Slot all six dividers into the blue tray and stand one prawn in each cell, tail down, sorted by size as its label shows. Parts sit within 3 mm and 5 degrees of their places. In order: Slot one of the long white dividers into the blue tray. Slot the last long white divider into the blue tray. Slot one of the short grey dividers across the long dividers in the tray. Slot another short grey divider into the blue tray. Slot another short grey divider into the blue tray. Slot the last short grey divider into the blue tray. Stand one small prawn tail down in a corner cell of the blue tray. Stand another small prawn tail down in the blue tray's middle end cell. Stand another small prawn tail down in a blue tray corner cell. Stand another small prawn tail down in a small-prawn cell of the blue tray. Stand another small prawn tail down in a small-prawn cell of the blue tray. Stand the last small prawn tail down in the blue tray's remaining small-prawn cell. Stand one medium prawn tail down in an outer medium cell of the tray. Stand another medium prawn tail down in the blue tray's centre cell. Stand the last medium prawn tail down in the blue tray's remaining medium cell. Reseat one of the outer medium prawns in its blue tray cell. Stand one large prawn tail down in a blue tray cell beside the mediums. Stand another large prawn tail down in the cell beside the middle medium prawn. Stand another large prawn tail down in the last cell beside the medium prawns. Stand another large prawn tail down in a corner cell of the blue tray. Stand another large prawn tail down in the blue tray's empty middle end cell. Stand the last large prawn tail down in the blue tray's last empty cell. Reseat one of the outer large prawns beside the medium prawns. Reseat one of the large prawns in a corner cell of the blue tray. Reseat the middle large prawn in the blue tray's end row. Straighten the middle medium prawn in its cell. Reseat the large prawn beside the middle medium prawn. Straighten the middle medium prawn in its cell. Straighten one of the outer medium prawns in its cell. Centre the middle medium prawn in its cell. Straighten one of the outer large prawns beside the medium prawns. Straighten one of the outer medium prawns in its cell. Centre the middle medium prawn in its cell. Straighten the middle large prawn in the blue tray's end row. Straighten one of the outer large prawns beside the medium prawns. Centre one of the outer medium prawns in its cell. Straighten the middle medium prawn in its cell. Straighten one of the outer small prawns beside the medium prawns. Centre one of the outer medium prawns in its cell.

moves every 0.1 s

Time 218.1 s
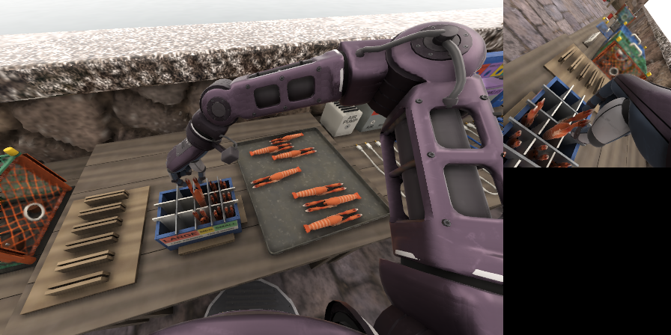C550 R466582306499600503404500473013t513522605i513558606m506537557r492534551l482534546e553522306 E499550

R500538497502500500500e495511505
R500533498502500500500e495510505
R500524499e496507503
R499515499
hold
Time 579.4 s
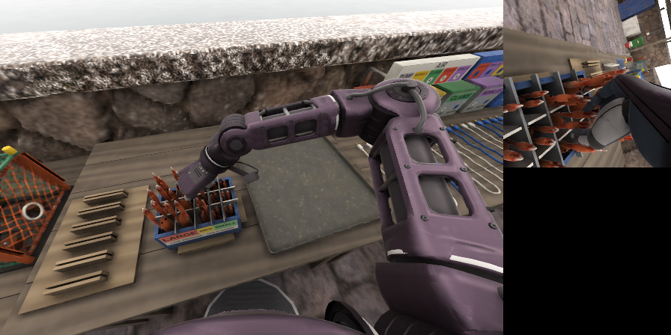C550 R466593306476593528424500435013t513520604i513556605m505536558r492534551l482534546e558539310 E499550

Re500501500
hold
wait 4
R500501499t501504499i500496499r500500499
R500500499500499500500t500501500i500499500r500500499
Rt500499500i500501500r500500501
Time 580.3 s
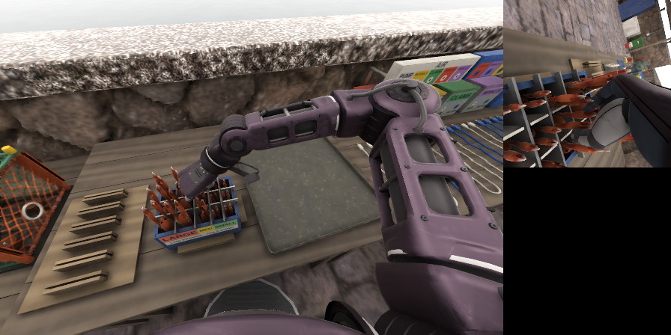C550 R467593306475593528425500434014t512520604i513557605m505536558r492534551l482534546e558539310 E499550

R499500499t500497500i500503500r500500501
Rt500495500i500505500
hold
Rt500498500i500503500m500500502r500500502l500500501
Ri500502500m500500503l500499502
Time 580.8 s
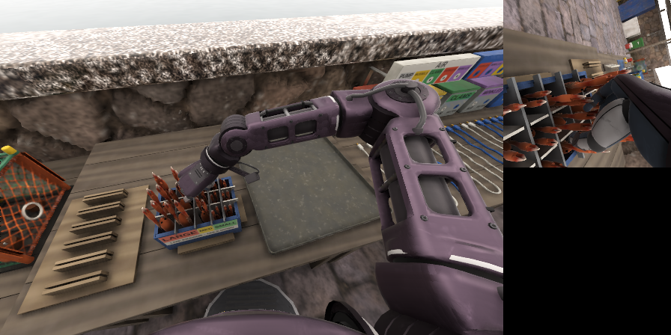C550 R467593306475593528425500434021t512515604i513562605m505536559r492534553l482534547e558539310 E499550

R499499499m500500504l501499502
R501494497r500500502l501499502
R502488495l500500501
R504481493l500500501
R505476492l500500501
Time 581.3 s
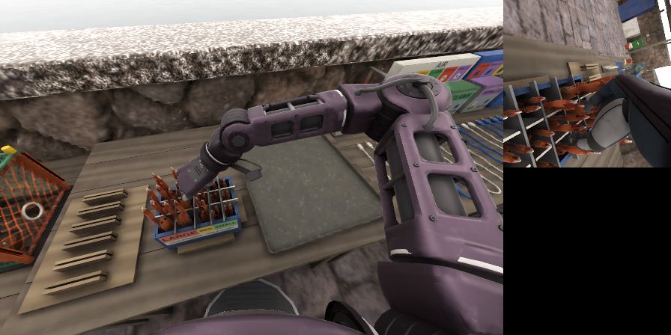C550 R468588304475593528425500434022t512515604i513563606m505536562r492534555l482533549e559537309 E499550

R507470491e509480493
R508467489
R507471490
R505480493
R501489497
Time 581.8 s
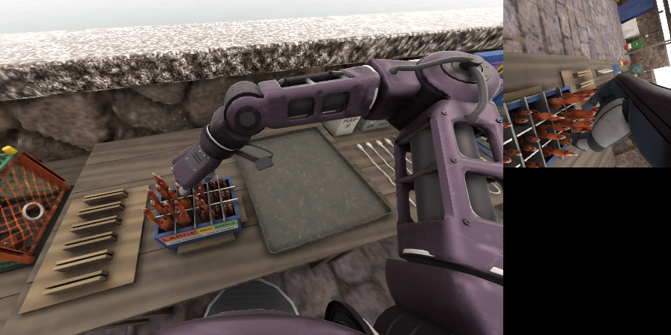C550 R471575300475593528425500434022t512515604i513563606m505536562r492534555l482533550e564529306 E499550

hold
hold
R499500499
hold
R497497499
R494492499498501499500
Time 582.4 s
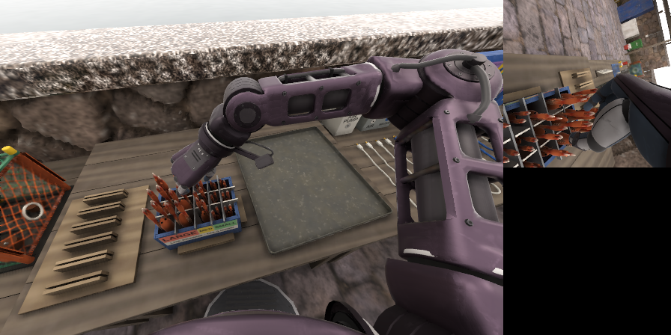C550 R471574300475593528425500434022t512515604i513563606m505536562r492534555l482533550e564529306 E499550

R481488501494503495500t501497500i500503500
R462489502489506491500
R447492503485507488500e435493508
R442495504483508487500t500499500e429497504
R450496503485507488500e438500499
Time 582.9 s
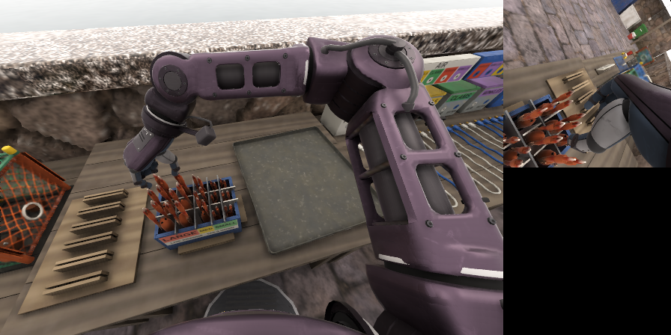C550 R451570301494600508418500443026t513512604i513566605m505536562r492534555l482533550e541526308 E499550

R465498502489505492500
R481499500494503496500
R493499500
hold
hold
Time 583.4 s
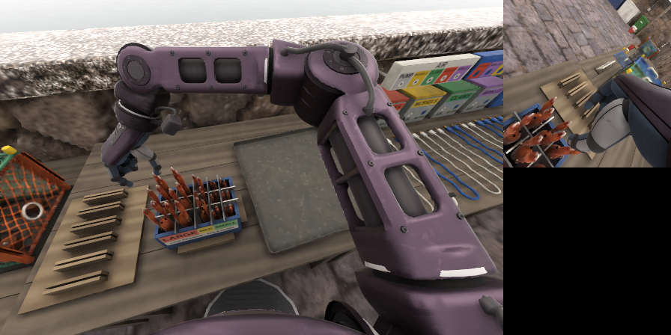C550 R444569301500600500416500446026t513512604i513566605m505536562r492534555l482533550e528527308 E499550

hold
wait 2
R500506499
R500512499500501500500
R500519500
R500523500
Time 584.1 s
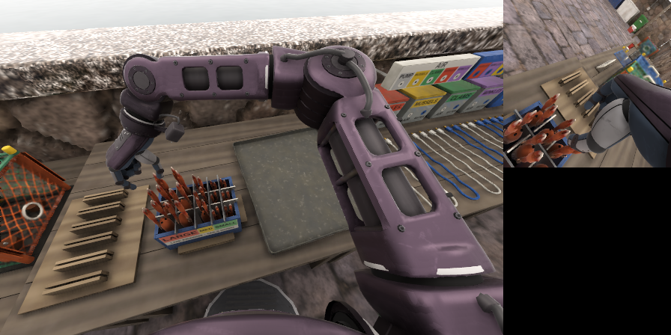C550 R445573301500600500416500446026t513512604i513566605m505536562r492534555l482533550e528529309 E499550

R500524500e500520506
R500521499
R500518499
R499514499
R499508499
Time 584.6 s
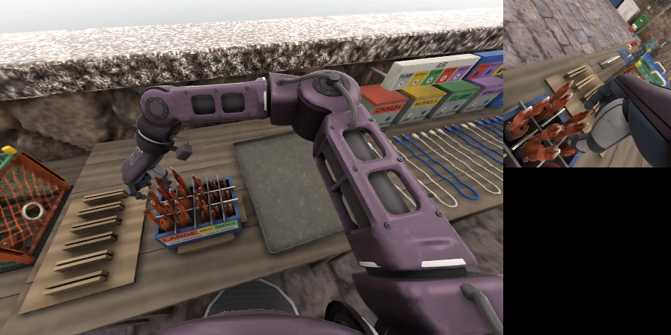C550 R445584301500600500416500446026t513512604i513566605m505536562r492534555l482533550e529537311 E499550

hold
R500500499
Rt500505500i500495500
hold
Rt500505500i500494500
Rt500504500i500494500
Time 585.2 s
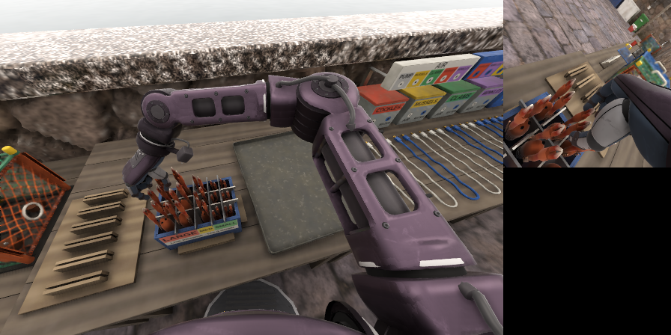C550 R445584301500600500416500446019t513517604i513561606m505536562r492534555l482533550e529537311 E499550

Rt500504500i500494500
Rt500502499i500497499
Rt500507499i501493498m500500499r500500499l500500499
Ri501493498m500500497r500500497l501500498
Rt500509499i501492499
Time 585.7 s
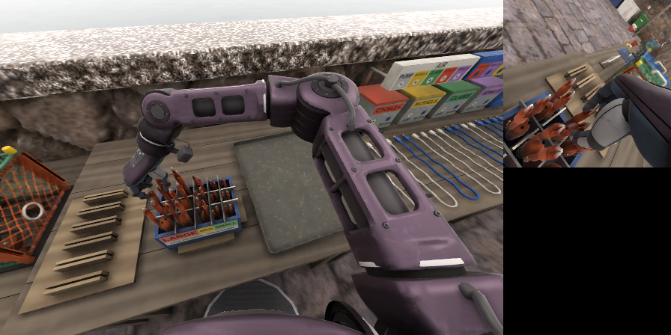C550 R445584301500600500416500446017t513517604i513559605m505536561r492534554l482533549e529537311 E499550

Rm500500497l501500498
Rm500500497r500500498l500500498
Rt501507498i501492498r500500498l500500498
Rm500500497r500500498l500500498
hold
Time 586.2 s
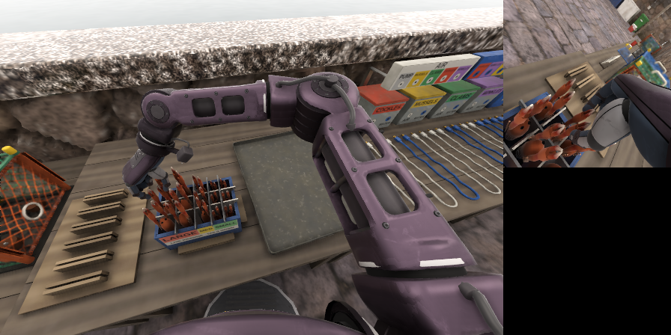C550 R445584301500600500416500446017t513518604i513558605m506537556r492534551l482533546e529537311 E499550

Rm500501498r500501498l500501499
R500498499
R499497499
R499496499
R499497499
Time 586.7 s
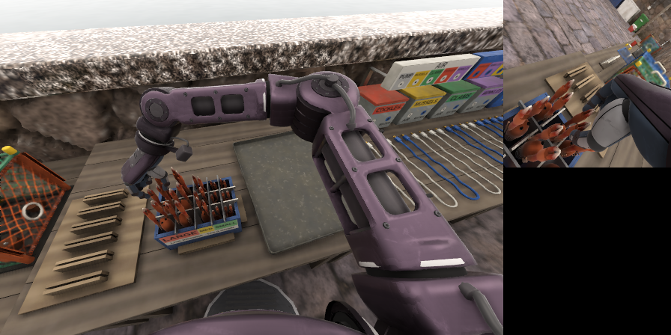C550 R444583301500600500416500446018t513517604i513558605m506537554r492535549l482534545e529537311 E499550

R499498499
R498499499
R497499499
hold
R498500499
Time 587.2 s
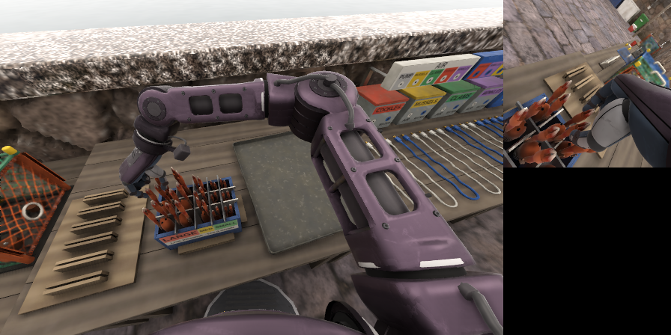C550 R444583301500600500416500446018t513517604i513558605m506537554r492535549l482534545e528537311 E499550

hold
R499499499
hold
hold
hold
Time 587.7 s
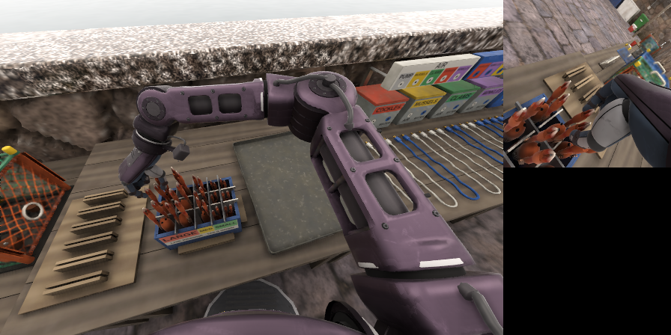C550 R443583301500600500416500446018t513517604i513558605m506537554r492535549l482534545e528537310 E499550

R500500498
hold
hold
hold
R500499498
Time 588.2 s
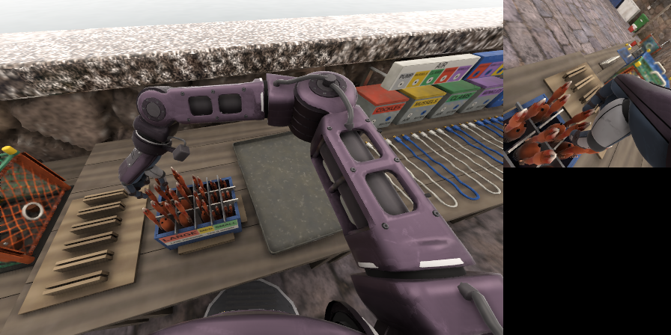C550 R444583301500600500416500446018t513517604i513558605m506537554r492535549l482534545e528537310 E499550

hold
R500501498
R500503499
R500504499
R500504499
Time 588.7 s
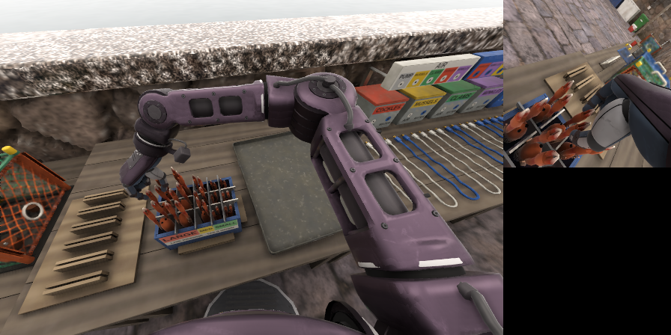C550 R444584301500600500416500446018t513517604i513558605m506537554r492535549l482534545e528537311 E499550

hold
hold
hold
R499499500
R499497500
R500496499
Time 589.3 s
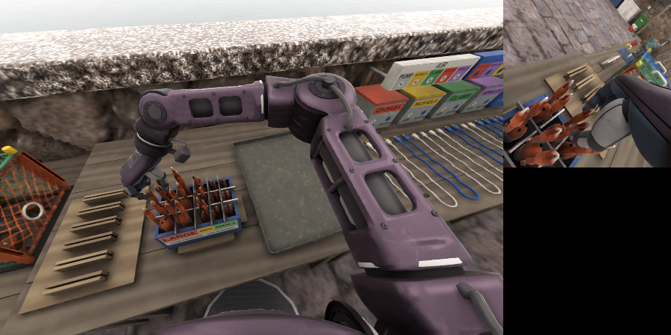C550 R444584301500600500416500446018t513517604i513558605m506537554r492535549l482534545e528537311 E499550

hold
R500498498
R500499498
R500499498
R501499498
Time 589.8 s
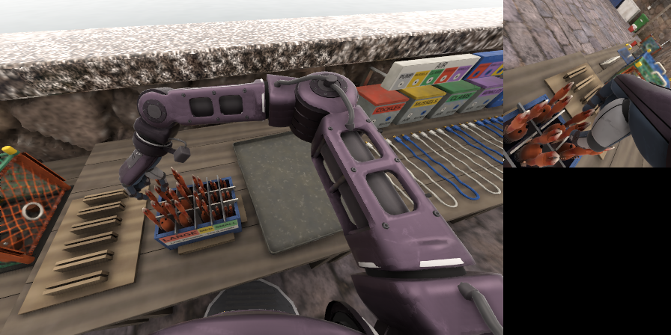C550 R444583300500600500416500446018t513517604i513558605m506537554r492535549l482534545e528537311 E499550

hold
R500501499
R500503499
R500504499
R500503499
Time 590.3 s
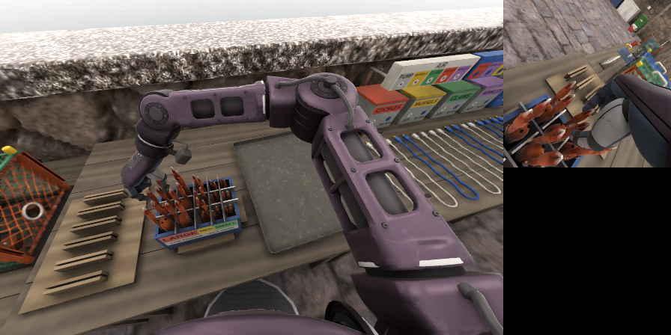C550 R444584300500600500416500446018t513517604i513558605m506537554r492535549l482534545e528537311 E499550

hold
hold
R499501500
hold
R498501501
R498501501
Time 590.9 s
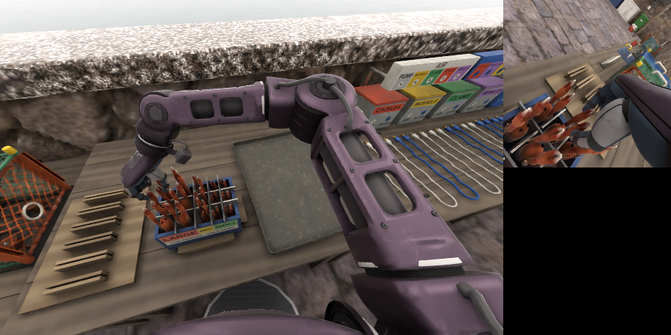C550 R444585301500600500416500446018t513517604i513558605m506537554r492535549l482534545e528538311 E499550

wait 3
Rt500504500i500497500
Rt500500501i500499500
R499500500t500498500i500502500
Rt500496500i500504500
Rt500495500i500508500m500500502r500500502l500500501
Ri500506500m500499505r500500503l500500502
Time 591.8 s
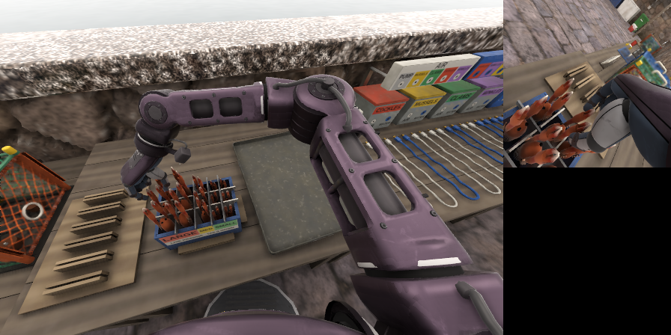C550 R444585301500600500416500446024t513513604i512563606m506537555r492535549l482534545e528538311 E499550

Rt500499500m500500505r500500503l500500503
Rm500500505r500500503
R500496499
R500488499m500500502r500500502l500500501
R499478499m500500501
